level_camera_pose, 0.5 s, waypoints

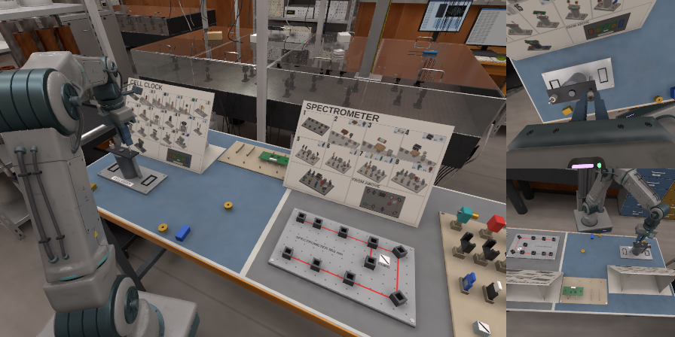R -420 424 689, -1 100 1, 83 1 -56, 13. Base. Camera 595, -1 62 78, 100 1 0
R395606422499600501583501444013 B500500500

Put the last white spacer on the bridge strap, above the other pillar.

R395613422499600501583501444010
